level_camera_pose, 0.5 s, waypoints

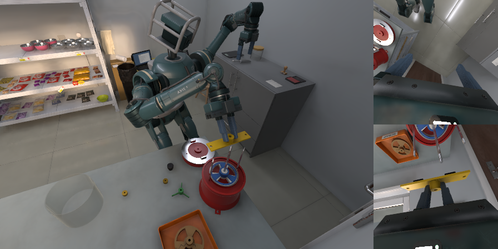R 147 398 395, 27 74 -61, 91 0 41, 25. L 325 335 972, 0 100 0, 70 0 72, 110. Base. Camera 775, 1 66 75, 100 -1 0
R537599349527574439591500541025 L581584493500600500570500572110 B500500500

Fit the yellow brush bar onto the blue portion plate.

R542608353527574439591500541000
